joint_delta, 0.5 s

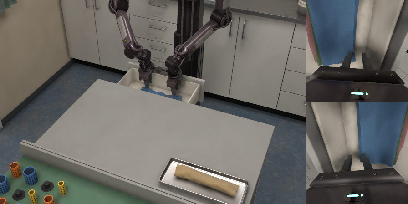R joints 11 25 -57 76 -59 -51 17, 245 -111 740, -21 0 -98, 98 0 -21, 32. L joints -15 0 -29 79 7 -76 -69, 247 53 740, -20 0 -98, -98 1 20, 32. Torso joints 905. Base. Camera 1916 694 2069, -71 -33 -62, -41 91 -1

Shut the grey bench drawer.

R491517507546485483523500 L485516486544507489506500 B500500500
